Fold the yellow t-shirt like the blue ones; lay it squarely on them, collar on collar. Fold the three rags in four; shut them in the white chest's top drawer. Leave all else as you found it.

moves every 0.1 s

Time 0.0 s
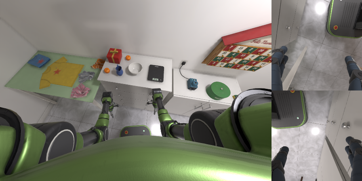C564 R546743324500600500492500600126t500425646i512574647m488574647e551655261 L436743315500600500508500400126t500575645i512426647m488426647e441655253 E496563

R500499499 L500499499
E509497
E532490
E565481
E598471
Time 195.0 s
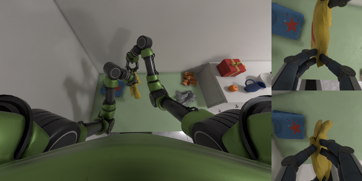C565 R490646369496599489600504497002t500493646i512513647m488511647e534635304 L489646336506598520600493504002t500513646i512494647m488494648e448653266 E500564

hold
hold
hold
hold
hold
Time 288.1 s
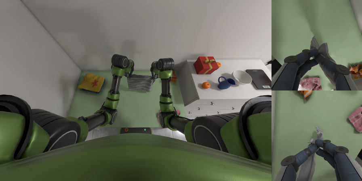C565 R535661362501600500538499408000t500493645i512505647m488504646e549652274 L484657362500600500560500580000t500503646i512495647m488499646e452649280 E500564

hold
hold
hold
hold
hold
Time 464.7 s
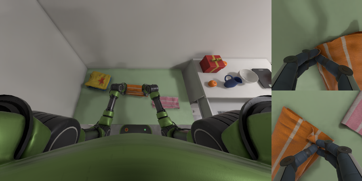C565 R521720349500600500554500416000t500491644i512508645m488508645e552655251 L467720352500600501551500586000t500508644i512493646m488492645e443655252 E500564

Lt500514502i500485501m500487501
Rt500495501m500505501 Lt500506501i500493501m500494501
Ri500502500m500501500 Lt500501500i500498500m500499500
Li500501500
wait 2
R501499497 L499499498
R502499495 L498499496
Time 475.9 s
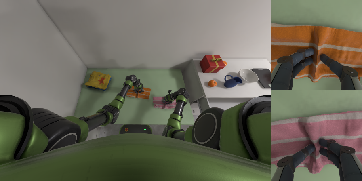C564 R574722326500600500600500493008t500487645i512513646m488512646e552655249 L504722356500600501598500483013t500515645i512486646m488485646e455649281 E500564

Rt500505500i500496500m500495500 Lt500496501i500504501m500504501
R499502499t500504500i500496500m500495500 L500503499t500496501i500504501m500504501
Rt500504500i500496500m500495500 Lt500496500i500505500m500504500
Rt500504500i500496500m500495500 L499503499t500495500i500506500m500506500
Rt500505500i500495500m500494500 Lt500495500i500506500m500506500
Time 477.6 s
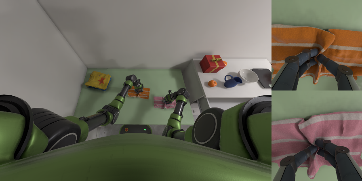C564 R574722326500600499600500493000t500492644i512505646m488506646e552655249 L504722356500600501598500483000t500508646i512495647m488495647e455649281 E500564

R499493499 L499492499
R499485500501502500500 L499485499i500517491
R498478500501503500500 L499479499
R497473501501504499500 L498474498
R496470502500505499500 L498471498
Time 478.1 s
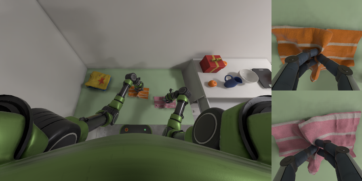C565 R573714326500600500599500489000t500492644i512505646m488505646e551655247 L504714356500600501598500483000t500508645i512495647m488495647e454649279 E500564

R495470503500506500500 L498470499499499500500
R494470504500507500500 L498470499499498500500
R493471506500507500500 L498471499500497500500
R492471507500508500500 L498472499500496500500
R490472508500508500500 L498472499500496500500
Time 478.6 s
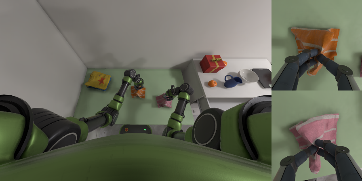C565 R570701329500600500598500478000t500492644i512505646m488505646e551655247 L503701356500600500599500487000t500508645i512495647m488495647e453650278 E500564

R488472509500508500500 L497472499500496500500
R486473511500508500500 L497473499500496500500
R485473513500508501500 L497474499500496500500
R484474514500508501500 L497474499500496500500
R483475515500508500500 L496474498500496500500
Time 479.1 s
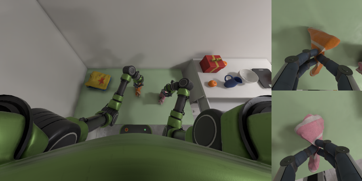C565 R564689335500600500594500466000t500492644i512505646m488505646e552655250 L502689356500600500600500493000t500508645i512495647m488495647e453650278 E500564

R482476516500508500500 L496475498500496500500
R481476516500508500500 L496476498500496500500
R481478516501507500500 L496479499500496500500
R482482515501507500500 L496482499499497501500
R486486512501505500500 L497486499499497501500
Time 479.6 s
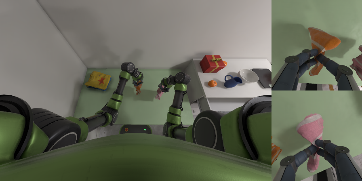C565 R556680342501600500589500455000t500492644i512505646m488505646e554655255 L501680356500600500600500499000t500508645i512495647m488496647e453650279 E500564

R489489509500504501500 L498489499500498500500
L498494499
R497497501
hold
hold
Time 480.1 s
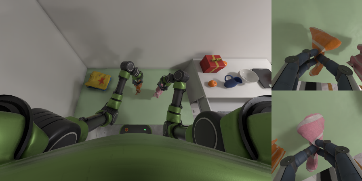C565 R554678344500600500588500453000t500492644i512505646m488505646e554655257 L500678356500600500600500500000t500508645i512495647m488496647e453650279 E500564

hold
hold
hold
hold
hold
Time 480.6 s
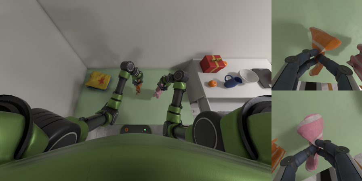C565 R554678344500600500588500453000t500492644i512505646m488505646e554655257 L500678356500600500600500500000t500508645i512495647m488496647e453649279 E500564

hold
hold
hold
hold
hold
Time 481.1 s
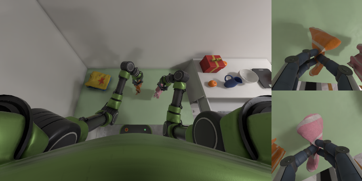C565 R554678344500600500588500453000t500492644i512505646m488505646e554655257 L500678356500600500600500500000t500508645i512495647m488496647e453649279 E500564

hold
hold
hold
hold
hold
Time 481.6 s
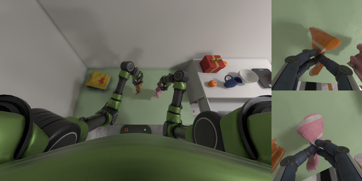C565 R554678344500600500588500453000t500492644i512505646m488505646e554655257 L500678356500600500600500500000t500508645i512495647m488496647e453649279 E500564

hold
hold
hold
hold
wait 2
R497497501 L496496500500499500500
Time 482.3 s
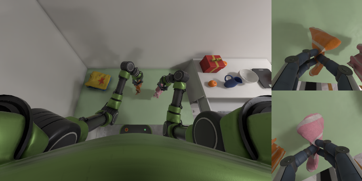C565 R554678344500600500588500453000t500492644i512505646m488505646e554655257 L500678356500600500600500500000t500508645i512495647m488496647e453650279 E500564

R494494503500499499500 L492493502500497500500
R489490506500497499500 L485488505500495500500
R485487508500496500500 L479484507501494500500
R480484510500496500500 L474480508501492499500
R477482511500495500500 L470478508501491499500
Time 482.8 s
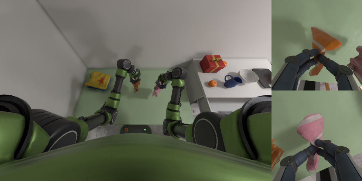C565 R549674347500600500590500457000t500492644i512505646m488505646e554654262 L494672358500600500600500507000t500508645i512495647m488496647e452649280 E500564

R475481510500495500500 L468477508500490500500
R474480510500494500500 L467478507500490500500
R473481510500494500500 L467478505501490500500
R472481510500494500500 L466479504501490500500
R471481509500495500500 L465479503501489500500
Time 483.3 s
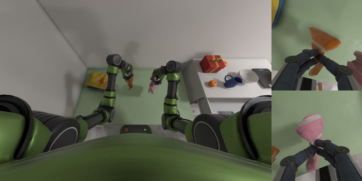C565 R538665352501600500594499465000t500492644i512505646m488505646e553653271 L479663361501600501597499523000t500508645i512495647m488496647e448649282 E500564

R470482509500495501500 L465479502501489500500
R468482508500494501500 L465480501501489500500
R467483507501494500500 L464481501501489500500
R466484504501494500500 L464483500500489499500
R465485503500494500500 L463484499500489499500
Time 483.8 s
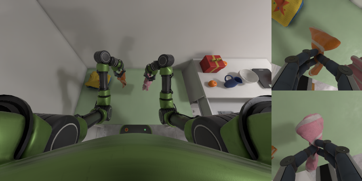C565 R524658356501600500596499473000t500492644i512504646m488505646e549650279 L463654362502600503592497539000t500508645i512495647m488496647e443649283 E500564

R464485502500494501500 L463485497501488500500
R463486501500494501500 L462487495501488500500
R462488500500493500500 L462489493501488500500
R461489499500493500500 L463490491501488500500
R461489499500494500500 L464491491501488500500
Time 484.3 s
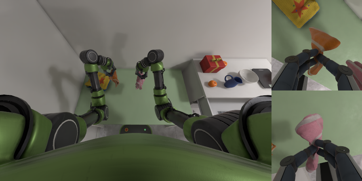C565 R509653357501600500598499482000t500492644i512504646m488505646e542647286 L448649361502600504584496554000t500508645i512495647m488496647e438649282 E500564

R462490498500494501500 L465492490501488500500
R462491496500494501500 L466494489501488500500
R463492494500494501500 L467495488501488500500
R465492492500494501500 L470496487500489500500
R469494492500495501500 L474496488500490500500
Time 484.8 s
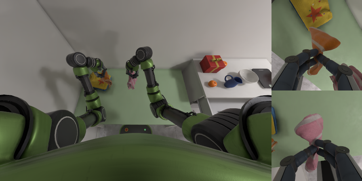C565 R490648355500600500600500492000t500492644i512504646m488505646e535644290 L431646356502600506571494570000t500508645i512495647m488496647e434650279 E500564

R476495493501496500500 L481498490500492501500
R484497494 L487499492500494501500
R492498496500498500500 L493499495
hold
R500499499
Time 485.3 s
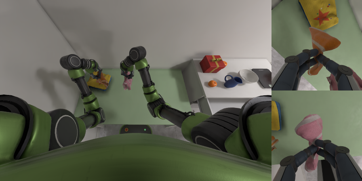C565 R482647353501600500600499497000t500492644i512504646m488505646e531643291 L425646353501600506565495576000t500508645i512495647m488496647e433650277 E500564

hold
hold
L501499498
hold
R502499498
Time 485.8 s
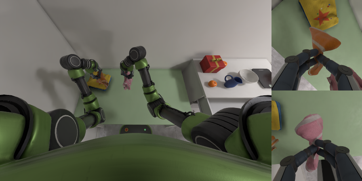C565 R482647353500600500600500497000t500492644i512504646m488505646e531643291 L425646353501600506565495575000t500508645i512495647m488496647e433650277 E500564

hold
hold
R502499499
hold
hold
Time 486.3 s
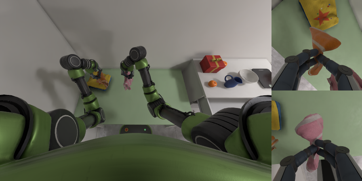C565 R483647353500600500600500497000t500492644i512504646m488505646e531643291 L425646353501600506565495575000t500508645i512495647m488496647e433650277 E500564

hold
hold
hold
hold
hold
hold
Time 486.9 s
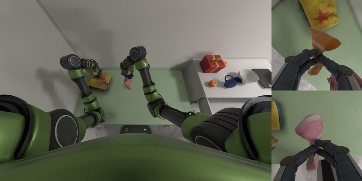C565 R483647353500600500600500497000t500492644i512504646m488505646e532643291 L425646353501600506565495575000t500508645i512495647m488496647e433650277 E500564

B497497500
B490491500
L502498498501500500500 B481484500
B472477500
B465471500
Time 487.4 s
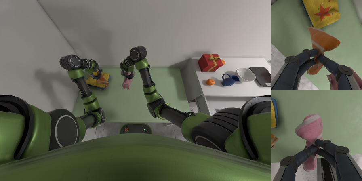C565 R484647352501600500600499497000t500492644i512504646m488505646e533643288 L426646352501600506565495575000t500508645i512495647m488496647e435650275 E500564

B459466500
B455462500
B452459500
B450458500
B449458500
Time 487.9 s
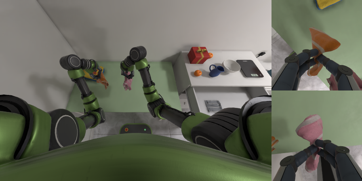C565 R483647353500600500600500497000t500492644i512504646m488505646e532643290 L425646353501600507565494575000t500508645i512495647m488496647e433650277 E500564

B450458500
B453460500
B457464500
B463469500
L499501501 B470475500
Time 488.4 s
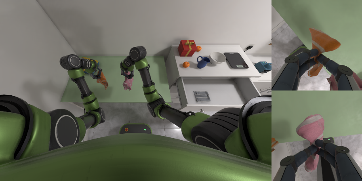C564 R482647354500600500600500497000t500492644i512504646m488505646e530643292 L424645354501600507565494575000t500508645i512495647m488496647e432651278 E500564

R498501501 B477481500
B485488500
B494494500
B499497500
B500494500
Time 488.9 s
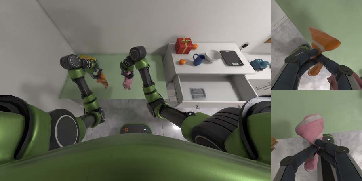C564 R483647354500600500600500497000t500492644i512504646m488505646e531643292 L425646354501600507565494575000t500508645i512495647m488496647e432650278 E500564

B500489500
B500483500
B500478500
B499473500
B499469500
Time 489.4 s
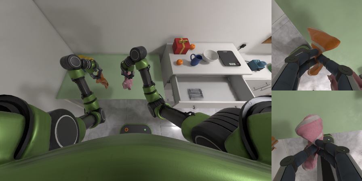C565 R483647353500600500600500497000t500492644i512504646m488505646e532643291 L425646353501600507565494575000t500508645i512495647m488496647e433651277 E500564

B500465500
B500461500
B500456500
B500452500
B500449500
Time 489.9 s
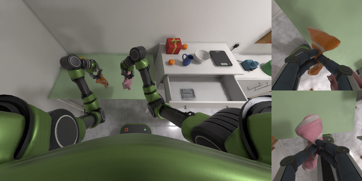C565 R483647353501600500600499497000t500492644i512504646m488505646e533643290 L425646353501600507565494575000t500508645i512495647m488496647e434651277 E500564

B500445500
B500441501
B500438501
B499436500
B499434500
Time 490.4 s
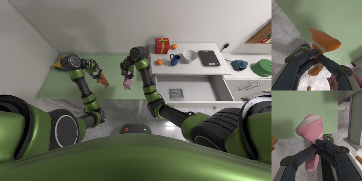C565 R483647353500600500600500497000t500492644i512504646m488505646e532643290 L425646353501600507565494575000t500508645i512495647m488496647e433651277 E500564

B500432500
B500430501
B500428501
B499426500
B499425500
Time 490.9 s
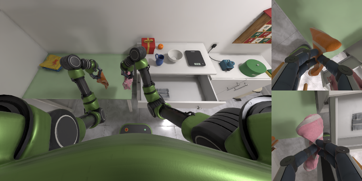C565 R483647353501600500600499497000t500492644i512504646m488505646e532643290 L425646353501600507565494575000t500508645i512495647m488496647e433651277 E500564

B500425500
B500425500
B500425500
B500425501
B500426501
